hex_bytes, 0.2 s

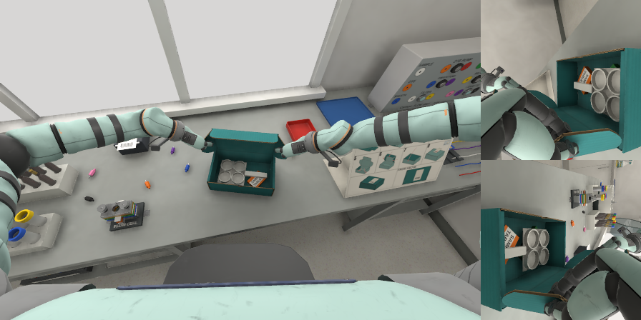R 151 515 398, -13 77 62, -96 7 -27, 0, tips 12 30 103, 17 38 104, 4 43 103. L -123 515 429, 26 77 58, -88 -7 48, 0, tips 13 -29 103, 17 -37 103, 4 -42 103. Base. Head -1 55. Camera 697, 0 82 57, 100 0 0

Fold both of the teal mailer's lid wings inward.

8028727F98667799B1FFF80080080080080080080180A80D7FE78B7F979A77564AFFF800800800800800800800800800800800800800800
